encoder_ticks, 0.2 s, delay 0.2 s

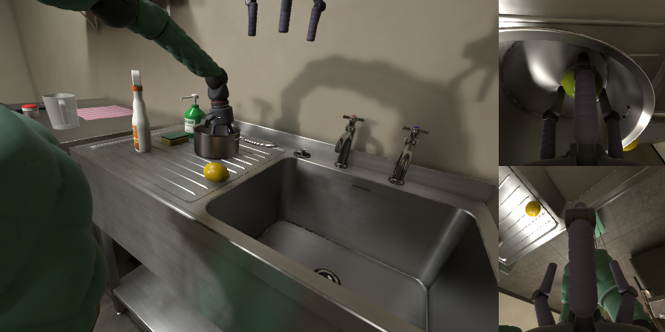R joints -8 9 11 107 -24 58 21, 458 -188 647, 0 0 -100, 0 -100 0, 102. L joints 5 84 0 39 -14 52 32, 740 147 305, 9 -15 -98, 49 -85 18, 60. Torso joints 421. Camera 79 -394 610, 77 50 -41, 57 -82 8
1962,2146,2178,3264,1779,2708,2288,102,2104,3005,2045,2494,1893,2636,2415,60,421

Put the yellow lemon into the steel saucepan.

1962,2145,2178,3265,1779,2708,2288,102,2101,2967,2054,2526,1892,2632,2420,60,421
